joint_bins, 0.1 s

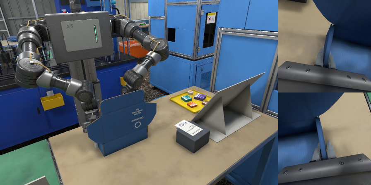R joints 72 10 -112 84 -56 -43 -25, 562 -89 27, 48 -4 -88, 8 -99 8, 16. L joints 73 19 -114 94 -52 -47 -17, 545 147 28, 49 3 -87, 7 -100 0, 9. Torso joints 835. Base. Camera 1286 -211 633, -81 39 -43, 45 89 -4

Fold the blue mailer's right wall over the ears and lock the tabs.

128 128 128 128 128 128 128 56 128 128 128 128 128 128 128 1 128 128 128 128
